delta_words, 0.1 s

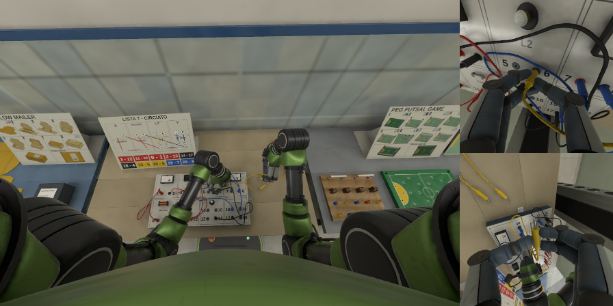R 147 698 258, -21 86 -46, 7 -45 -89, 7, tips 0 -12 127, 12 12 130, -12 12 130. L -61 842 240, -18 94 -27, 98 21 6, 0, tips 0 2 141, 12 -16 148, -12 -1 142. Base. Head 0 62. Camera 905, 0 88 47, 100 0 0

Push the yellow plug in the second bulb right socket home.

R right 0 tipaway 0 close 7t500503499i500496498m500496498 L right 1 down 3 near 2 tipaway 0t500482489i500528487m500509495 B500500500
